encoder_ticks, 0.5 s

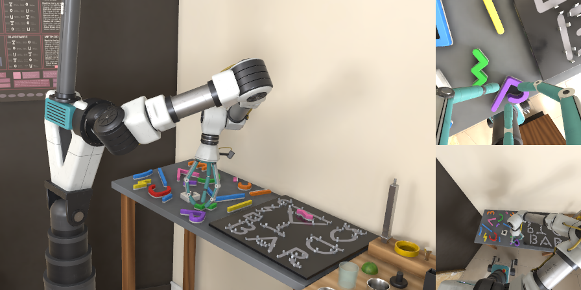R joints -46 138 35 117 -68 62 21, 397 -190 54, -16 -3 -99, -83 -53 15, 36, tips 0 -25 199, 21 12 199, -21 12 199. Torso joints 266. Base. Camera -766 -1399 833, 67 66 -32, 71 -70 5
1523,3612,2446,3383,1275,2749,2285,36,0,-25,199,21,12,199,-21,12,199,266,0,0,2048

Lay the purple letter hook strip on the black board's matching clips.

1490,3640,2454,3401,1274,2722,2285,36,0,-25,199,21,13,200,-21,13,200,266,0,0,2048
